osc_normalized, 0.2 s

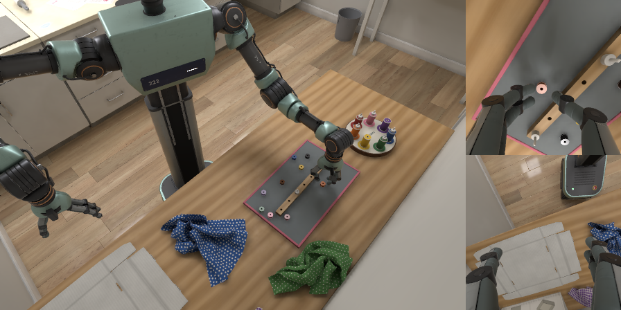R 415 -456 271, 0 0 -100, 0 100 0, 126, tips 0 -75 146, 12 74 147, -12 74 147. L 548 399 54, 0 0 -100, -59 -81 0, 25, tips 0 22 146, 12 -20 147, -12 -21 147. Base. Camera 964 -183 1056, -55 25 -80, 45 89 -3

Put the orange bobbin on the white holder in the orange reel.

[0.000, 0.000, 0.000, 0.000, 0.000, 0.000, -1.00, 0.000, 0.000, 0.000, 0.000, 0.000, 0.000, 0.000, 0.000, 0.000, -0.007, -0.001, -0.052, 0.000, 0.000, 0.000, 0.60, 0.000, 0.000, 0.000, 0.000, 0.000, 0.000, 0.000, 0.000, 0.000, 0.000, 0.000, 0.000]
